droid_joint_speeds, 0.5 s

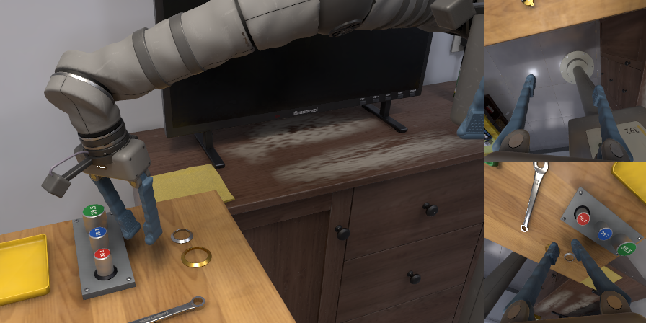R joints 103 -22 132 59 27 93 90, 631 -233 78, -19 2 -98, 60 -79 -13, 28. L joints 115 37 -82 129 -98 116 -150, 321 106 307, 0 0 -100, -43 -90 0, 124. Camera 747 386 561, -37 -78 -51, -90 43 0

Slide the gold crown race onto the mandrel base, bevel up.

[0.22, -0.05, 0.17, 0.64, 0.48, -0.21, 0.16, 0.78, 0.00, 0.00, 0.00, 0.00, 0.00, 0.00, 0.00, 0.00]
